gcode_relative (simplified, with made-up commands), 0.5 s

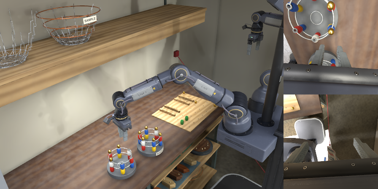R 279 -375 378, 0 0 -100, 0 -100 0, 110. L 442 647 149, 0 0 -100, 99 -12 0, 30. Base. Camera -429 1287 993, 65 -59 -48, -69 -73 -4

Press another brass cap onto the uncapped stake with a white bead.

T1 G91 G1 X-0.4 Y-0.9 Z-0.2
T2 G91 G1 X-9.6 Y-117.2 Z-1.2 A0.1 B-0.1 C0.0 S30.0
